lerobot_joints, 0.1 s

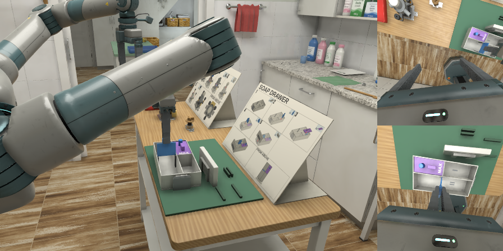R joints 113 13 -111 100 -70 72 -75, 557 10 126, 0 -1 -100, -42 -91 0, 9. L joints 122 46 -99 99 -66 100 -127, 571 279 303, 0 0 -100, 0 -100 0, 128. Torso joints 630. Camera 64 -763 565, 56 73 -39, 80 -60 1
{"right_j1.pos": 113.1, "right_j2.pos": 12.6, "right_j3.pos": -110.9, "right_j4.pos": 100.3, "right_j5.pos": -70.1, "right_j6.pos": 72.1, "right_j7.pos": -74.6, "right_grip.pos": 7, "left_j1.pos": 121.9, "left_j2.pos": 45.7, "left_j3.pos": -99.2, "left_j4.pos": 98.8, "left_j5.pos": -66.1, "left_j6.pos": 100.2, "left_j7.pos": -126.6, "left_grip.pos": 100, "t1.pos": 630.4}

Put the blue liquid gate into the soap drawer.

{"right_j1.pos": 112.3, "right_j2.pos": 12.6, "right_j3.pos": -111.4, "right_j4.pos": 100.5, "right_j5.pos": -71.0, "right_j6.pos": 71.4, "right_j7.pos": -74.2, "right_grip.pos": 0, "left_j1.pos": 121.9, "left_j2.pos": 45.7, "left_j3.pos": -99.2, "left_j4.pos": 98.8, "left_j5.pos": -66.1, "left_j6.pos": 100.2, "left_j7.pos": -126.6, "left_grip.pos": 100, "t1.pos": 630.4}
